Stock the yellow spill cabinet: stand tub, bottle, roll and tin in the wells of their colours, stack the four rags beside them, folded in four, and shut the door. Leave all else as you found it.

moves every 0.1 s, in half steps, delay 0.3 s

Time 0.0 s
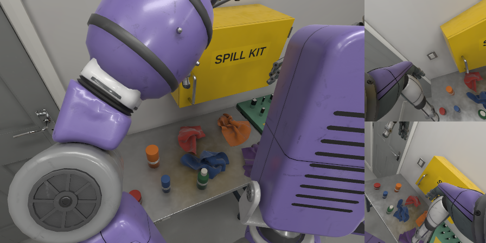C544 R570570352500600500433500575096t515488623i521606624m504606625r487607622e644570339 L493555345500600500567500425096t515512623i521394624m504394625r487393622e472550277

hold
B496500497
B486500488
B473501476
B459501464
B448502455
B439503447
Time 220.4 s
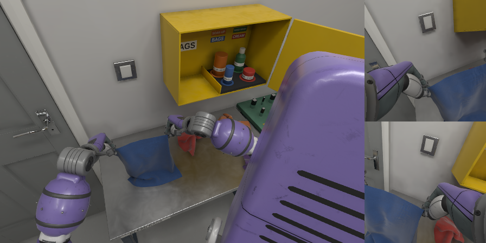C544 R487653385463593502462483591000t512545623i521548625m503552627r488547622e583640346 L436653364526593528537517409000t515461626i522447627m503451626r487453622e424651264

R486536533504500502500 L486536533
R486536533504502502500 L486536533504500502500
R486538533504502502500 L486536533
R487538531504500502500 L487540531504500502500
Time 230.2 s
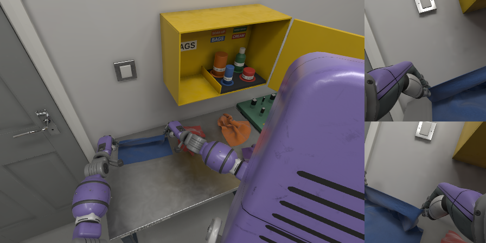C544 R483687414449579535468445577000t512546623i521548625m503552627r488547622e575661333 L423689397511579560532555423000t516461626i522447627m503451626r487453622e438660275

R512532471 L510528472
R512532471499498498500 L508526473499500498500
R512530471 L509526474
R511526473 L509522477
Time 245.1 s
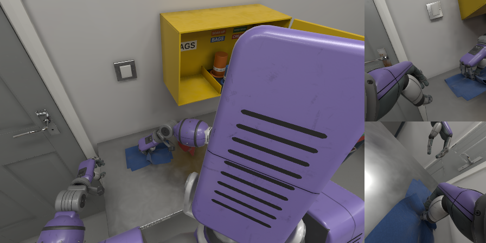C544 R459702398490596525403496475000t514535625i521549625m504550627r488545621e550637362 L418683362516585550534543416026t515474625i521434625m504433625r487434622e424665244

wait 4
R501496497
R499486496e504484507
R498476494
R497470492
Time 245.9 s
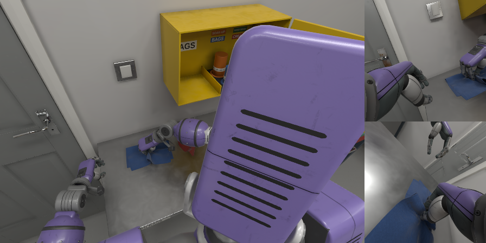C544 R459702398490596525403496475000t513536625i521549625m504550627r489543620e550637362 L418683362516585550534543416026t515474625i521434625m504433625r487434622e424665244

R498468487
R501462487
R505460482
R505458479
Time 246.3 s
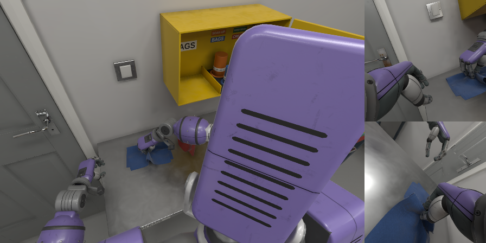C544 R458697396490596524403497475000t514536625i521550625m504549626r489542619e551633364 L417683362516585550534543416026t515474625i521434625m504433625r487434622e424664244

R505454479
R506452477499502498500
R508452476499504498500e519464511
R509454474499508498500e519462511
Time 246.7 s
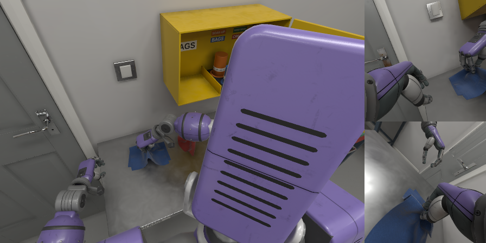C544 R459689393490596525403496475000t514536625i521550626m504549626r489542619e556628366 L418683362516585550534543416026t515474625i521434625m504433625r487434622e424664244

R509452474499510498500e520462508
R510452472499512498500
R513450472501516497500
R514452471501518497500
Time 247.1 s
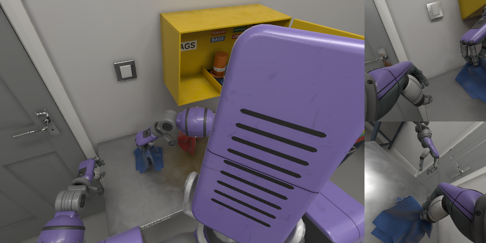C544 R461679388492597525402497479000t514536625i521550626m504549626r489542619e560621368 L418683362516585550534543416026t515474625i521434625m504433625r487434622e424665244

R513450469501518497500
R511452473501516497500
R507468481
R503488493499504498500
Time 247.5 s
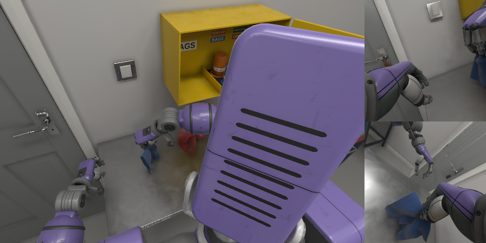C544 R464669382496597526401498490000t514536625i521550626m504549626r489542619e563615369 L417683362516585550534543416026t515474625i521434625m504433625r487434622e424664244

hold
hold
hold
hold
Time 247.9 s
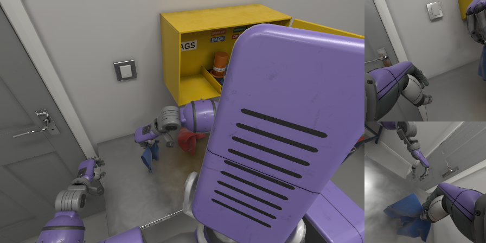C544 R465663379499597526400500496000t514536625i521550626m504549626r489542619e564612369 L417683362516585550534543416026t515474625i521434625m504433625r487434622e424664244

hold
hold
hold
hold
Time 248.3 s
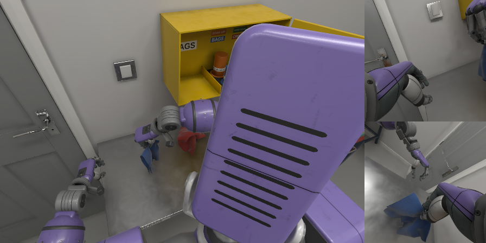C544 R465663379499597526400500496000t514536625i521550626m504549626r489542619e564612369 L417683362516585550534543416026t515474625i521434625m504433625r487434622e424664244

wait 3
R514482500504512507500 L502480496503502501500
R529462500509524513500 L504460492504504502500
R537448502511530517500e549482501 L507450488507504503500
R534450501511530517500e540484499 L507452488506504501500
R534452501511530517500 L504452488506504501500
R534452501511530517500 L503448491507504503500
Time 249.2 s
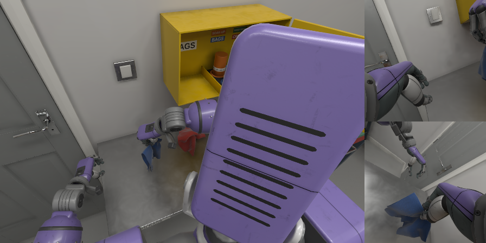C544 R469657379495595531401492509000t514536625i521550626m504549626r489542619e570610369 L418676361516584552532546417026t515474625i521434625m504433625r487434622e422662242

R536452503511530517500 L508448490507506503500
R534452501511530517500 L510442493507506503500
R536452503511530517500 L515436497509506503500
R536452503510530515500 L522428504509506503500
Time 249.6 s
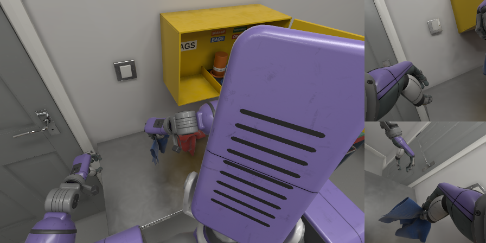C544 R476648380492592539406480527000t514536625i521550626m504549626r489542619e576609369 L419667359516582555530549418026t515474625i521434625m504433625r487434622e420660240

R537450504510530515500e513486498 L530418509509506503500
R539448508510530515500e512480497 L535410513512508504500
R544446511510530515500e517480496 L539406515512508504500
R546446515510530515500e517484496 L540406516512508504500
